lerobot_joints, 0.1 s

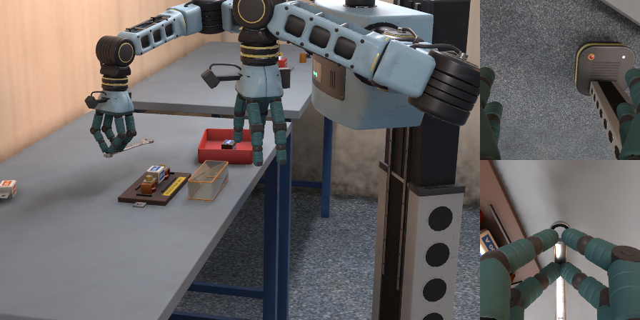R joints 97 48 -108 87 96 -73 83, 545 -249 941, 7 6 -100, 70 -71 1, 2, tips 18 -9 129, 19 9 130, -19 6 130, -19 -6 130. L joints 94 86 -71 121 -77 110 -53, 362 359 1105, 0 0 -100, 0 -100 0, 112, tips 19 66 131, 19 -66 131, -19 -66 131, -19 66 131. Torso joints 718. Base. Camera 686 1547 1466, -23 -93 -30, -97 24 0
{"right_j1.pos": 97.1, "right_j2.pos": 47.8, "right_j3.pos": -107.7, "right_j4.pos": 86.7, "right_j5.pos": 95.7, "right_j6.pos": -72.6, "right_j7.pos": 82.7, "right_grip.pos": 2, "right_thumb_x.pos": 18.3, "right_thumb_y.pos": -8.8, "right_thumb_z.pos": 129.2, "right_index_x.pos": 18.6, "right_index_y.pos": 9.2, "right_index_z.pos": 129.5, "right_middle_x.pos": -18.6, "right_middle_y.pos": 6.4, "right_middle_z.pos": 129.6, "right_ring_x.pos": -18.6, "right_ring_y.pos": -5.9, "right_ring_z.pos": 129.7, "left_j1.pos": 94.3, "left_j2.pos": 85.9, "left_j3.pos": -71.1, "left_j4.pos": 120.5, "left_j5.pos": -77.4, "left_j6.pos": 109.7, "left_j7.pos": -53.1, "left_grip.pos": 100, "left_thumb_x.pos": 18.6, "left_thumb_y.pos": 66.1, "left_thumb_z.pos": 131.0, "left_index_x.pos": 18.6, "left_index_y.pos": -66.1, "left_index_z.pos": 131.1, "left_middle_x.pos": -18.6, "left_middle_y.pos": -66.1, "left_middle_z.pos": 131.1, "left_ring_x.pos": -18.6, "left_ring_y.pos": 66.1, "left_ring_z.pos": 131.0, "t1.pos": 717.8, "forward.pos": 0.0, "left.pos": 0.0, "turn_left.pos": 0.0}

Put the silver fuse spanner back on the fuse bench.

{"right_j1.pos": 98.8, "right_j2.pos": 61.5, "right_j3.pos": -109.6, "right_j4.pos": 91.9, "right_j5.pos": 95.5, "right_j6.pos": -73.5, "right_j7.pos": 67.5, "right_grip.pos": 0, "right_thumb_x.pos": 18.4, "right_thumb_y.pos": 15.9, "right_thumb_z.pos": 113.7, "right_index_x.pos": 18.6, "right_index_y.pos": -27.5, "right_index_z.pos": 100.5, "right_middle_x.pos": -18.6, "right_middle_y.pos": -29.4, "right_middle_z.pos": 100.1, "right_ring_x.pos": -18.6, "right_ring_y.pos": 31.2, "right_ring_z.pos": 98.5, "left_j1.pos": 94.3, "left_j2.pos": 85.8, "left_j3.pos": -71.1, "left_j4.pos": 120.6, "left_j5.pos": -77.5, "left_j6.pos": 109.7, "left_j7.pos": -53.0, "left_grip.pos": 100, "left_thumb_x.pos": 18.6, "left_thumb_y.pos": 66.1, "left_thumb_z.pos": 131.0, "left_index_x.pos": 18.6, "left_index_y.pos": -66.1, "left_index_z.pos": 131.1, "left_middle_x.pos": -18.6, "left_middle_y.pos": -66.1, "left_middle_z.pos": 131.1, "left_ring_x.pos": -18.6, "left_ring_y.pos": 66.1, "left_ring_z.pos": 131.0, "t1.pos": 717.9, "forward.pos": 0.0, "left.pos": -0.2, "turn_left.pos": 0.0}
